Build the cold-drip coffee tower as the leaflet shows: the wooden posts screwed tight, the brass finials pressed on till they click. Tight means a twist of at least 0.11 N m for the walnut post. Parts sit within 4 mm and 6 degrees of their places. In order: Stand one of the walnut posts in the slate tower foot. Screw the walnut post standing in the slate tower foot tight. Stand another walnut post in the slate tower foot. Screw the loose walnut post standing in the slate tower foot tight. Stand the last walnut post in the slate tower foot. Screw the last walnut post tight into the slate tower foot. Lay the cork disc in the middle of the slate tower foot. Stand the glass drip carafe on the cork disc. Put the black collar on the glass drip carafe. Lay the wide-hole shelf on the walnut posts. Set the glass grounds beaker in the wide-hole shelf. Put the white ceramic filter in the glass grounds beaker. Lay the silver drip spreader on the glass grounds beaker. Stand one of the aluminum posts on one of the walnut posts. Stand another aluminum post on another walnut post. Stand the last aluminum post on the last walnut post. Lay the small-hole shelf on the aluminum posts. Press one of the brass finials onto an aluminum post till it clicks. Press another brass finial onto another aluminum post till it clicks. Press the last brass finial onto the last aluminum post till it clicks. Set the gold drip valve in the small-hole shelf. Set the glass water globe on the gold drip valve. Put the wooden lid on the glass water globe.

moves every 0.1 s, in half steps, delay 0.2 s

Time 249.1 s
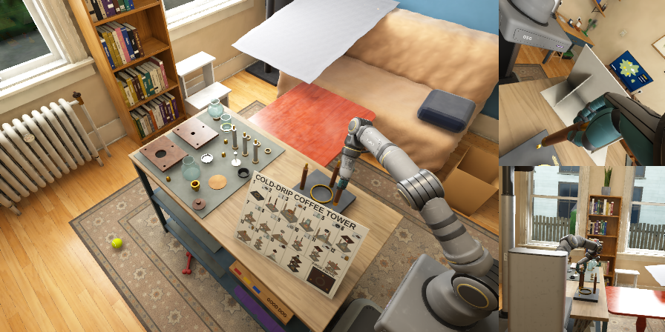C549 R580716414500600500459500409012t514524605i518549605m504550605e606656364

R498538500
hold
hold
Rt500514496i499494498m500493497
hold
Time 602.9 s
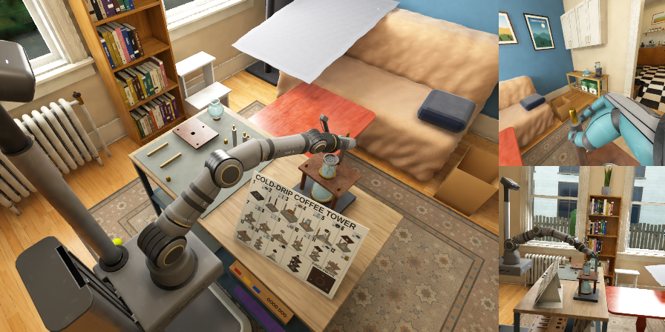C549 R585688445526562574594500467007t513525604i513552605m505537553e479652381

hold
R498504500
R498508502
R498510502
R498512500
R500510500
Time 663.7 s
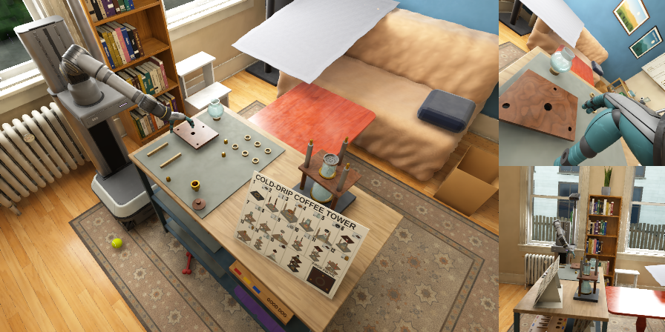C549 R417734517503600501590497544081t513489603i517589604m503590605e330652522

R555558595498458504500
R548552583498462502500
R535540562498472500500
R524528543500480500500
hold
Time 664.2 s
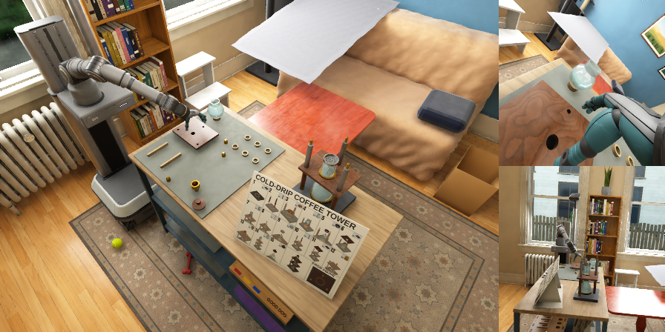C549 R428745536500600500573500568081t513489603i517589604m503590605e342666528

R505508510
hold
hold
hold
hold
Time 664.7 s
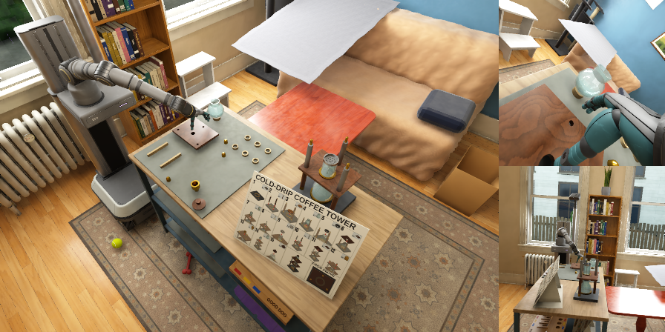C549 R431748541500600500568500573081t513489603i517589604m503590605e345670530

hold
hold
hold
R498500498
hold
hold
R500500498
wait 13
R498514498
R498528498
R498542498
R498546498
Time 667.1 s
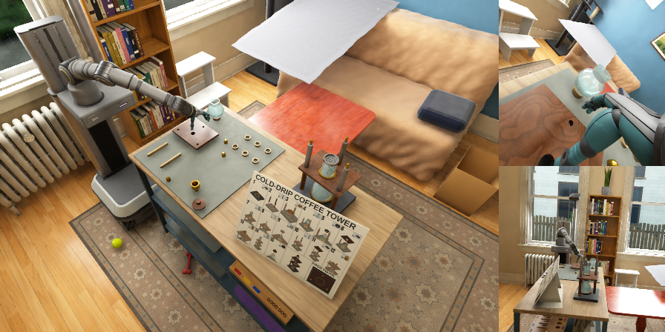C549 R431749540500600500568500573081t513489603i517589604m503590605e345670530

R498542498
R498534498498502500500
hold
R498512500
hold
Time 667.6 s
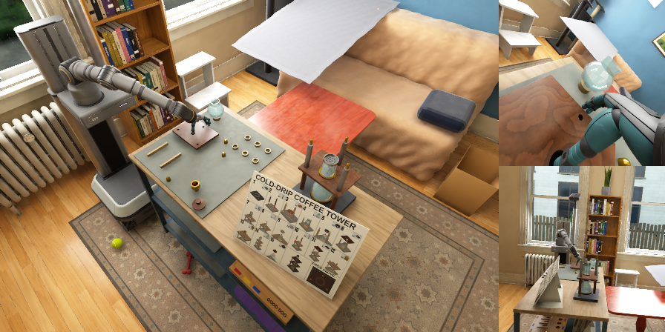C549 R430756540500600500569500573081t513489603i517589604m503590605e346675530

hold
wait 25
Rt500502501i500499501m500498501
Rt500510501i500490501m500494500
Ri500491501
Ri500496501m500495500
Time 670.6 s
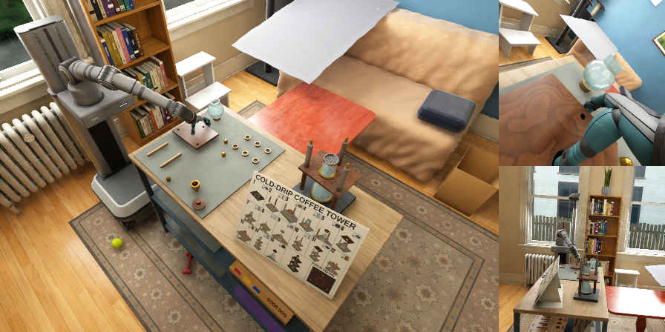C549 R430757540500600499569501572081t513490603i517589604m503589605e346675530

Rt500500501i500502500m500494500
Rt500504501i500496501m500499500
Rt500517501i500486501m500495500
Rt501530499i500480501m500492500
Rt501537497i500477500m501488500
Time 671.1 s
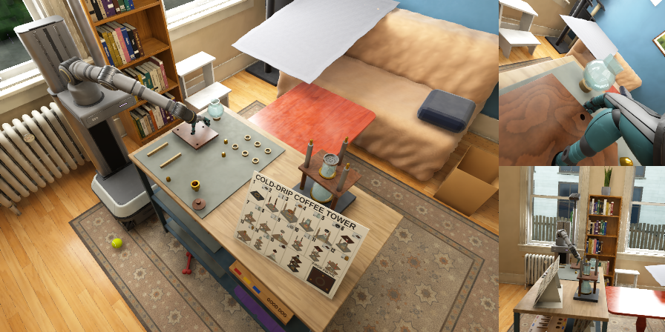C549 R430757540500600499569501572076t513495604i517584605m503584605e346675530

Ri499477501
Rt501534498
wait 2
R498498500
R498494500
R498480500
R500462498500502500500
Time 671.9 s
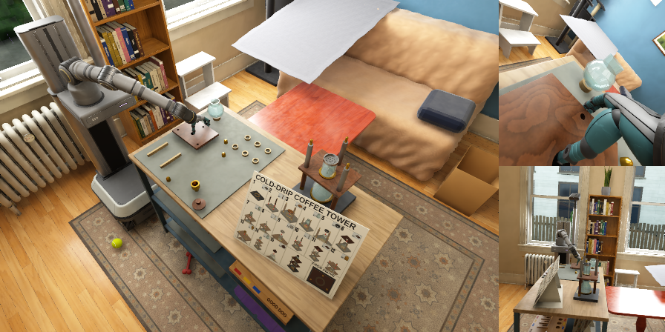C549 R430757540500600499569501572073t512498604i518583605m504584605e346675530

R498448498500512500500
R498440496500524500500
R496446496500538500500
R494452494500546500500
R494460494500550500500
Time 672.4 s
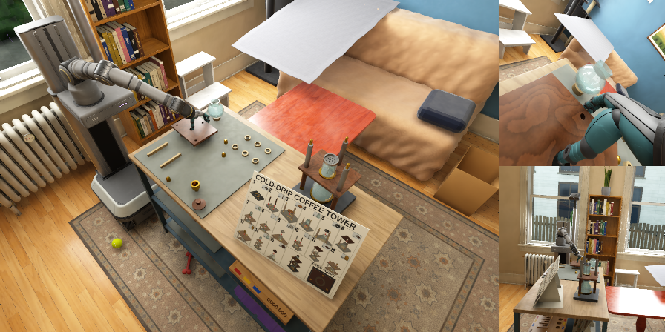C549 R430748540500600500576500565073t512498604i518583605m504584605e343666530

R494462494500550500500
R494464494500550500500t503534498i500476501m500488501
R492466496500550500500
R492466494500550500500
R492466494500550500500
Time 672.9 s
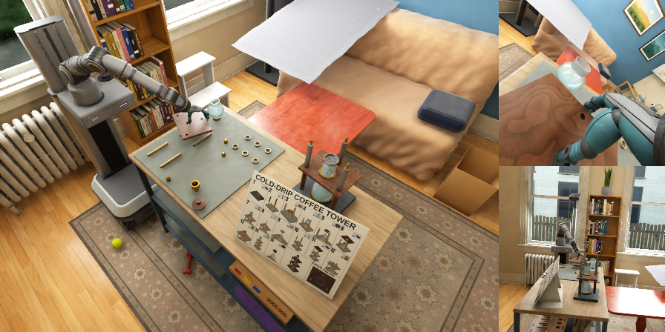C549 R429740539500600500593500536073t513498604i518583605m504584605e340653534

R492464492500550500500
R490462491500550500500
R489460489500550500500
R485460487500550500500
R483458485498550500500
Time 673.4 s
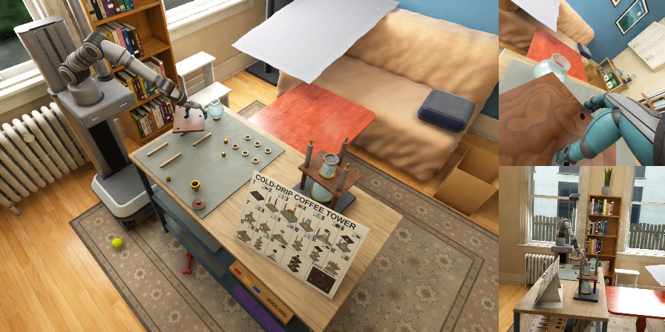C549 R428733538500600500600500502073t514498604i518583605m504584606e338643546

R481458481498550502500
R481456479498552502500
R477454477500552500500
R475454477500552500500
R471452474500550500500
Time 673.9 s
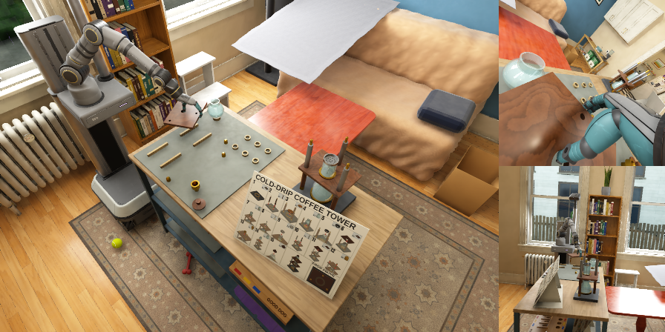C549 R424725535500600500594500467073t514498604i518583605m504584606e335638562

R469454472500550502500
R468452468500550502500e485500567
R466452466498550502500e487502561
R464450464498550502500e487504553
R460448464498550502500
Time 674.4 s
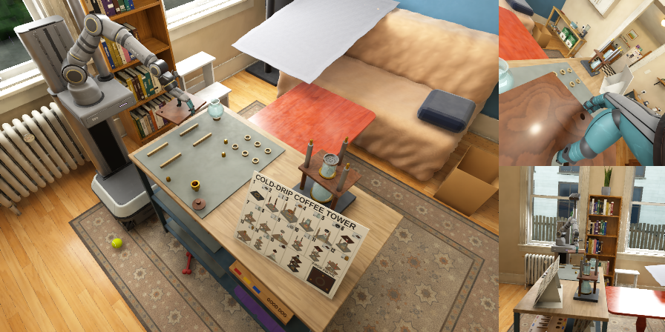C549 R419715529500600501578500437073t514498604i518583605m504584606e332637575

R458448462500552502500
R456448460500552500500
R456448460500552502500
R456448458498550502500
R456450458500550502500
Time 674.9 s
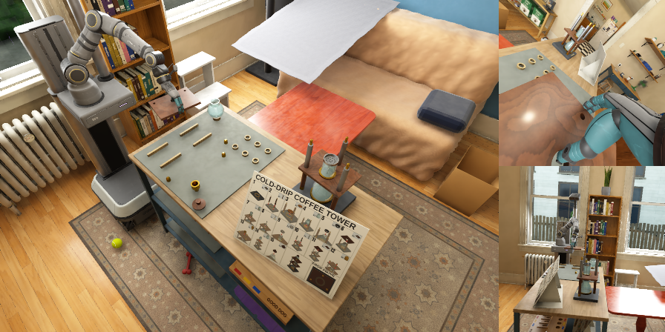C549 R411705522501600500551500414073t514498604i518583605m504584606e330637582

R456452458500550502500
R456452458500550500500
R456452456500550500500
R454452456500550502500
R454454454500550502500
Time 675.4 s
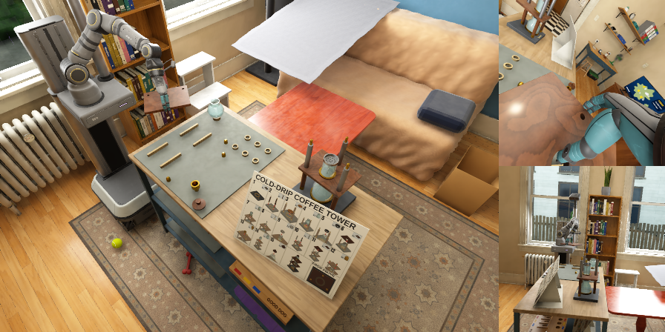C549 R402695514501600500519500402073t514498604i518583605m504584606e330639584

R454454454500550502500
R456456454500552500500
R454456454500552500500
R454456454500550500500t501533498i499475501m500488500
R454456454500550500500
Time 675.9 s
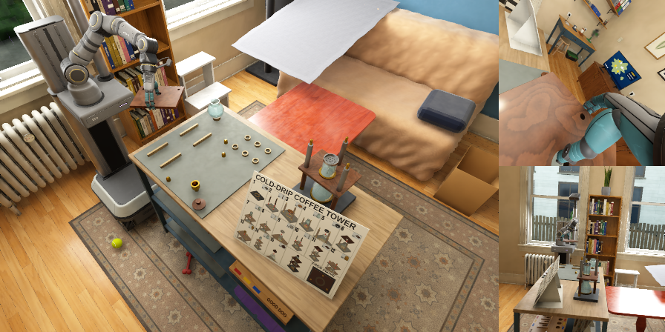C549 R394685505500600500484500401073t514498604i518583605m504584606e334640581

R454458452500550500500
R454460452500550500500
R452460452502550500500
R452460452502550500500
R456462454500548500500
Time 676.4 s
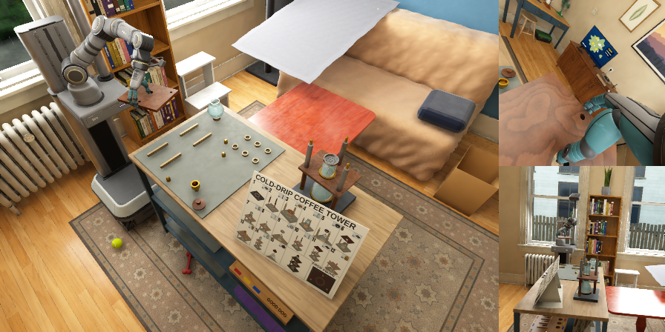C549 R385677496500600499451499413073t514498604i518583605m504584606e338643573

R460466456500544500500
R468474464500536500500
R473482473500526500500
R483488483500516500500
hold
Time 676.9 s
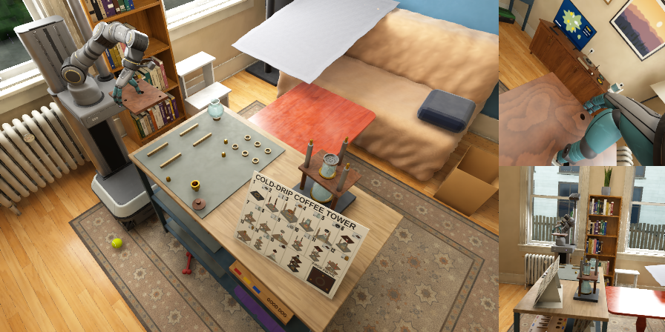C549 R378670488500600499429500430073t514498604i518583605m504584606e341645563

hold
hold
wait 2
R498502498502500498500
R496502500
hold
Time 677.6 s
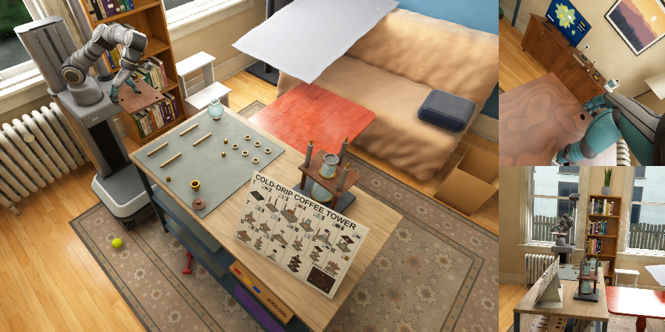C549 R377669487500600499426499432073t514498604i518583605m504584606e341645561

R496502500
hold
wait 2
B494495505
B485487512
B474477521
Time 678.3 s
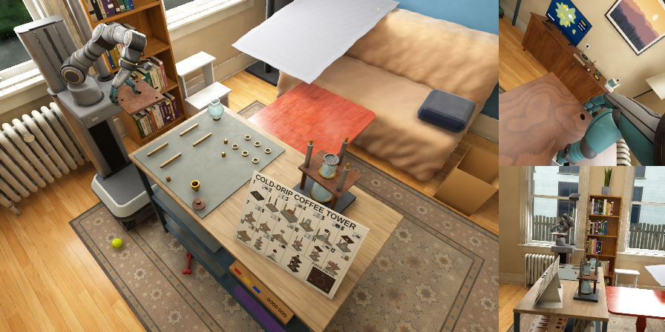C549 R377669487500600500426500432073t514498604i518583605m504584606e341645562

B465469528
B457462534
B453457538
B450454540
B450455540
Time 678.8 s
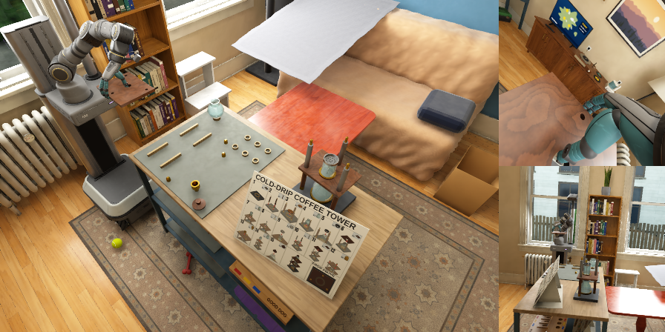C549 R360669499501600500432500426073t513498604i518583605m504584606e319646565

B452457538
B457462534
R514498493 B464468529
B473477521
R516496497 B484486513
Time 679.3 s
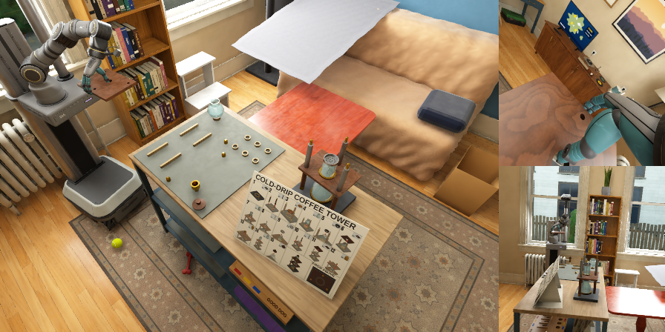C549 R339670509500600500443500418073t513498604i518583605m504584606e290647569

R516496497498500500500 B494493506
B498493506
B499487511
B497478519
B496469527
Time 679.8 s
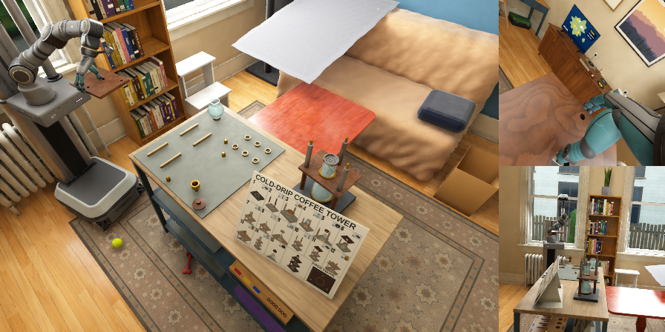C549 R335670511500600500446500416073t513498604i518583605m504584606e284648568

B495461534
B495453541
B495446546
B495440552
B494435556
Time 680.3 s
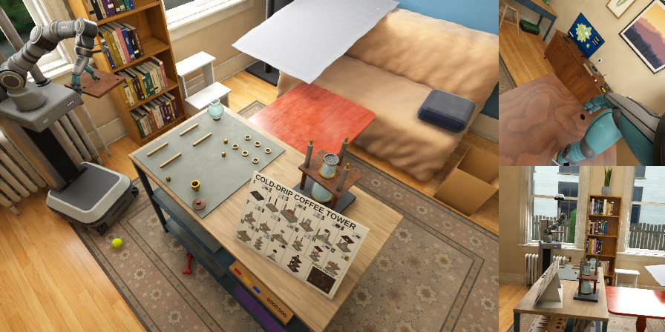C549 R329669509500600499456500410073t513498604i518583605m504584606e271647559

B494430560
Rt500533497 B493427563
B494424566
B493423567
B494423567
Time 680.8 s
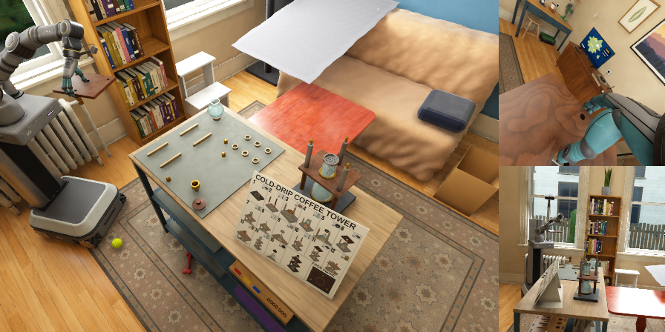C549 R321670504500600500475500403073t513498604i518583605m504584606e254648541

B494424566
B494425564
B494428561
R493492518 B494433558
R500498508 B494438555
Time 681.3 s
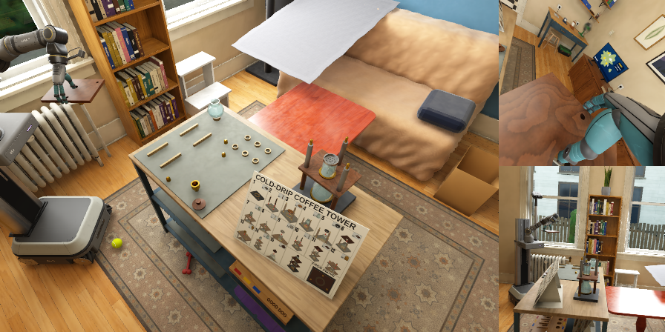C549 R315670494500600500498500400073t512498604i518583605m504584606e238647518

R506502502 B494443550
Rt502533498i499474500m500488499 B495449544
R504500504 B496456537
B496464531
B496473524
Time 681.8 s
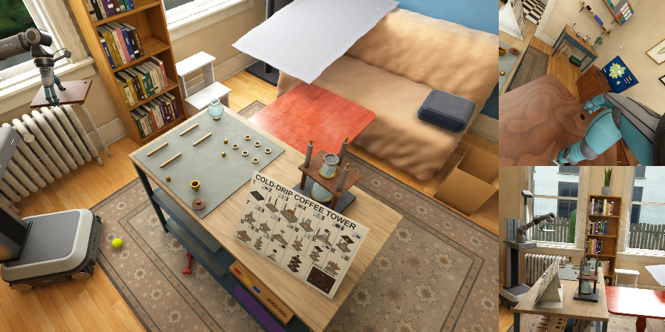C549 R309669489501600500515500401073t513498604i518583605m504584605e230646499

R502500506 B497481517
B499490509
B500494506
B502490512
B503479524
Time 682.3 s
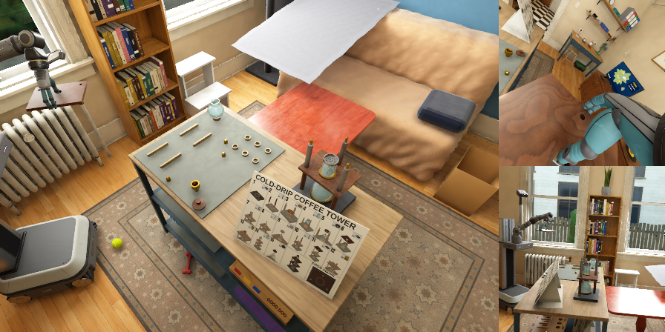C549 R307670486501600500522500402073t513497604i518582605m504583605e228646493

B506467537
B508456549
B510448559
B512441568
B514435575
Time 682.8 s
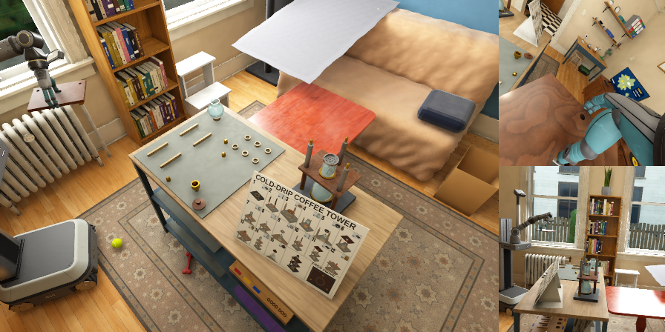C549 R309670487501600500533500406073t513497604i518582605m504583605e229646483

B515430579
B515429582
B515429582
Rt503534498m500489500 B515431580
B515434575
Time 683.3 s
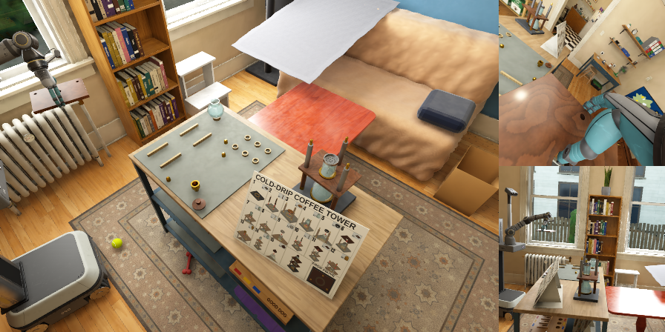C549 R311670489501600500557500418073t513497604i518582605m504583605e235646464

B514440569
B511447561
R508500494 B510456553
B507465541
B504476527
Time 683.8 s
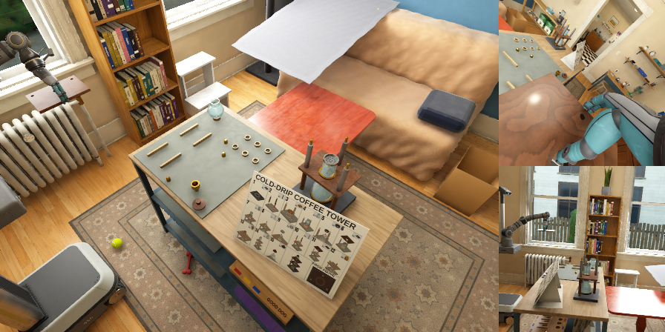C549 R309669492501600500575499434073t514497604i518582605m503583605e245645449

R502500502500500502500 B501488513
B499495504
B499495500
B499491499
B500486500
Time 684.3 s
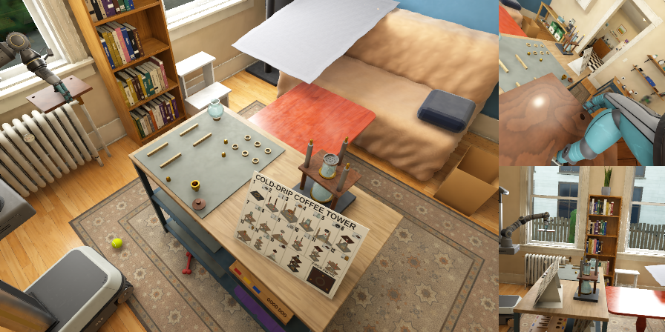C549 R312670493500600500579500439073t514497604i518582605m503583605e249645446

B501481500
B502476501
B502471501
R506500502 B502466501
B503462501
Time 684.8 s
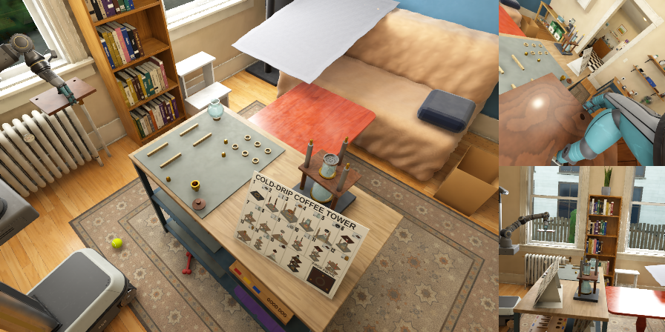C549 R320670488500600500579500439073t514497604i518582605m503583605e257645441

Rt501533498 B503457501
B504453501
B504449501
B505446502
B505442503
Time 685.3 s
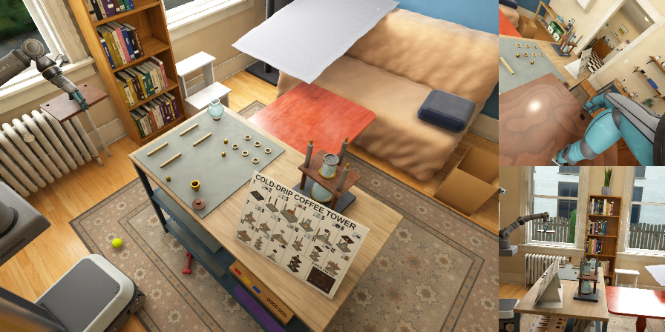C549 R337669476500600500579500439073t514497604i518582605m503583605e277646431

R503500514 B505439503
R505498512 B504435503
R505496510 B503433503
B503430503
R505496510 B504428503
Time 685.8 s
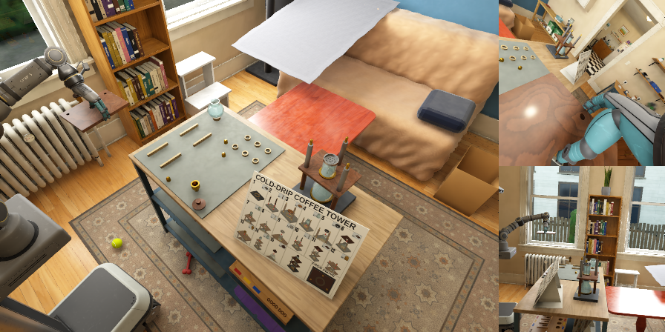C549 R363670463500600500580500440073t514497604i518582605m503583605e304647416

Rt500533498 B505425503
B505423503
R504496508 B505422503
B505421503
B506419503
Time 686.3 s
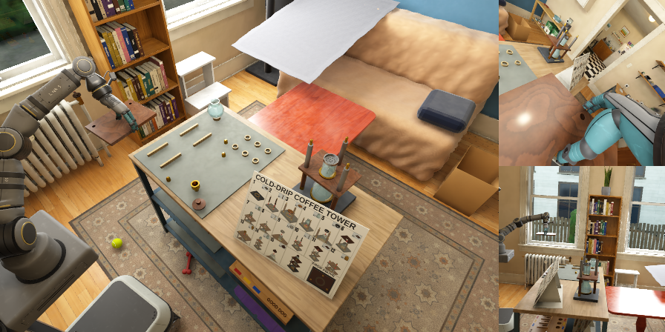C549 R394670446500600500581500441073t513497604i518582605m503583605e337648398

B506418503
B506418503
B505418503
B505418504
B505419504
